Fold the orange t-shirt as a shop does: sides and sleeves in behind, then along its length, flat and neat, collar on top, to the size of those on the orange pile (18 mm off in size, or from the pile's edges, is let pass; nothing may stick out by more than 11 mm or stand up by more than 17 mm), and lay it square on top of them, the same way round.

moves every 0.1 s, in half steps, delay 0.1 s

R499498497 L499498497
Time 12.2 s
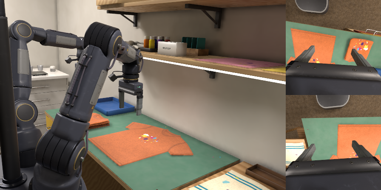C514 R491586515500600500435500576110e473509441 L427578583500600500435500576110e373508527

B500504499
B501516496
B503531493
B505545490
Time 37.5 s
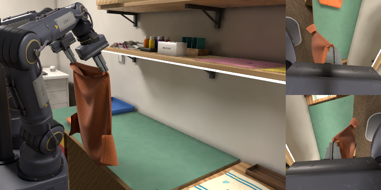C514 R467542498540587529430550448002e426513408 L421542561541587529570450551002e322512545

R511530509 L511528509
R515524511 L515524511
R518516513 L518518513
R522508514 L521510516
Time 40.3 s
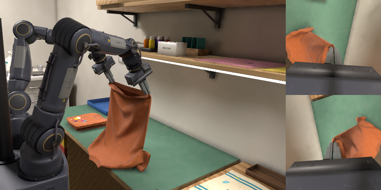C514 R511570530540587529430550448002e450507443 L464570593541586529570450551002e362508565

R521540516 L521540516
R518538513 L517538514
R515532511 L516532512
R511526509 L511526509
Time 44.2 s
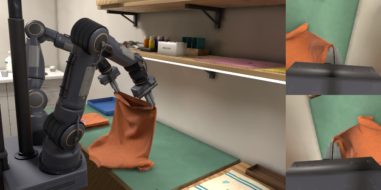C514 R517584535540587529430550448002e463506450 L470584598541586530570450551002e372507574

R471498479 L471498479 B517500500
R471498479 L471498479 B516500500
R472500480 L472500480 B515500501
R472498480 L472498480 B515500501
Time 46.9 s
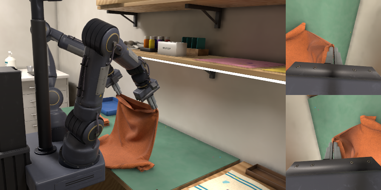C514 R521590538540587530431550448002e472506455 L474590601541586530569449551002e380506581

R533540523501500498500 L533540523501500498500
R535544524504500497500 L536544525
R535544524 L536544525504500497500
R535542524 L534544526
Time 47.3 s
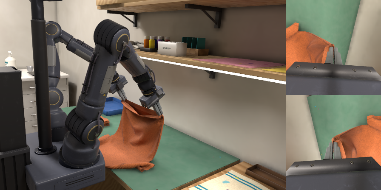C514 R528599543541586531431551449002e480507465 L482599606541586530569449551002e392508587

R535542524501500498500 L535542524
R535542524502502497500 L534540526501500498500
R533542523 L533540523
R532540525 L534540526
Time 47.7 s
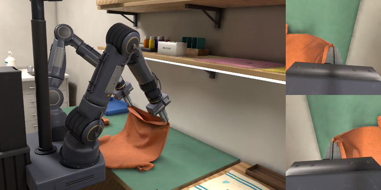C514 R535608548542585531431552449002e486509473 L489607611542585531569448550002e401510591

R534540526500500500500 L534540526500500500500
R535540524498500503500 L534542526499500502500
R535540524 L533542523498500503500
R534540526498500503500 L533540523495500504500
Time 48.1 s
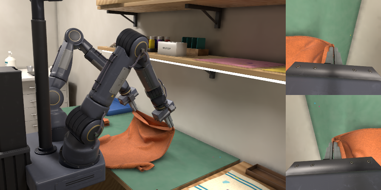C514 R543617553541586530431551449002e494513483 L496617617541586531569448551002e413515595

R532538525495500504500 L532538525495500504500
R531538522495500504500 L532538525497500505500
R533538523497500505500 L533538523498500503500
R533538523497500505500 L532536525498500503500
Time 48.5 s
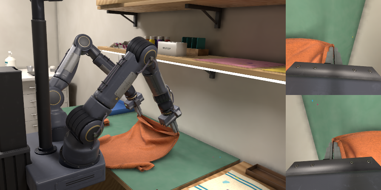C514 R550626559538588527429547448002e502520491 L504626622538588528571453552002e422522601

R532536525497500505500 L532536525497500505500
R532534525498500503500 L532534525495500504500
R534532526498500503500 L535534524495500504500
R535530524495500504500 L535530524497500505500
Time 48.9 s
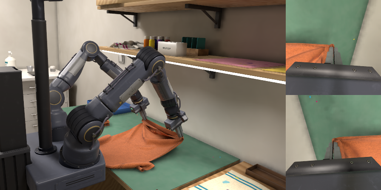C514 R557634564534590525427543447002e510530496 L511634627535590525573457553002e430532607

R535530524494500506500 L535528524497500505500
R535528524496500507500 L534526526497500505500
R534526526497500505500 L534526526494500506500
R532522525497500505500 L530522524494500506500
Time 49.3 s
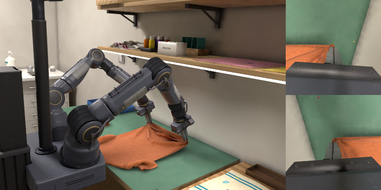C514 R565641570530593522425537445002e517540500 L519641633531592523575462555002e436542611

R528518520495500504500 L527520522497500505500
R522514517495500504500 L524514518498500503500
R519510515 L520510513498500503500
R513506510499500502500 L513506510
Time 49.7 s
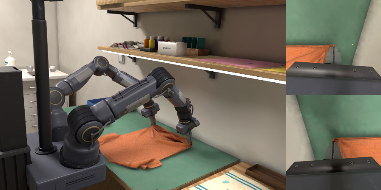C514 R571645575526595519424532444002e521550505 L525645638527594520576467556002e442552613

R507502504499500502500 L507504504499500502500
R502500501
hold
L498498499
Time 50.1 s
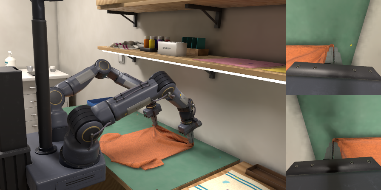C514 R574647576525595518423531444002e522553507 L528647639525595519577469556002e444555613

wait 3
R498500499500500500510 L498500499500500500510
R498500499500500500508 L498500499500500500508
R501502498 L498502499
R501502498500500500517 L500502500500500500515
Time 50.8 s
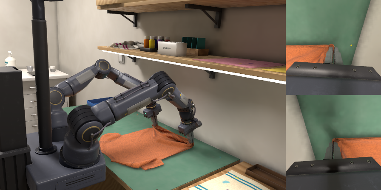C514 R574647576525595518423531444002e522554507 L528647639525595518577469556012e444556614

L500502500
R500500500500500500519 L500500500500500500517
L500498500
R502498501500500500519 L500496500500500500527
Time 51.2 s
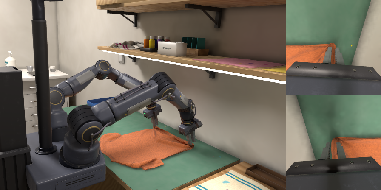C514 R574647576525595518423531444025e523554507 L528648640525595518577469556015e444556614

R503490502 L502490501
R504484505500500500509 L505484503500500500509
R504476505 L505478503
R503474504500500500504 L503474502500500500504
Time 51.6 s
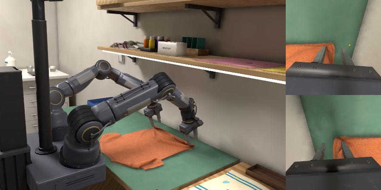C514 R576645577525595518423531444046e522554507 L529645641525595518577469556046e445556613

R502474501 L501474503501500498500
R498476499 L499474502
R495474497501500498500 L495476497
R491474495 L492474493501500498500
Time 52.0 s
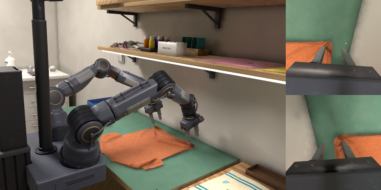C514 R576640578525595518423531444050e522552506 L529640641525595519577469556050e444554613

R491474492503500499500 L489474491
R487472490503500499500 L487474490501500498500
R485472489501500498500 L485472489501500498500
R482472487501498498500 L484472488501500498500
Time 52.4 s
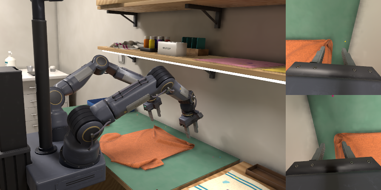C514 R573634576526595519424533444050e520546503 L527634639527594519576467556050e440548612

R483474486501498498500 L482474487
R485478487501500498500 L485476487501500498500
R487484490 L488482489
R491488495 L492488493
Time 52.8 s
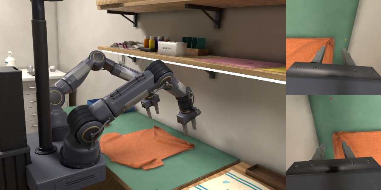C514 R571630574527594520424534444050e518542501 L524630637528594520576466556050e437544612

R495494497
hold
hold
L497498498
hold
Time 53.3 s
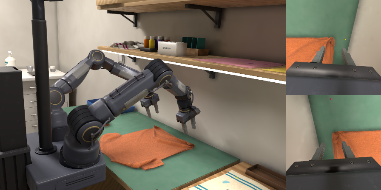C514 R570629573527594520424534444050e518540500 L524629636528594520576466556050e436542611

hold
L498500499
R495502497500500500495 L497502496500500500496
R490506497 L495506493
R489508496500500500490 L493508487500500500490
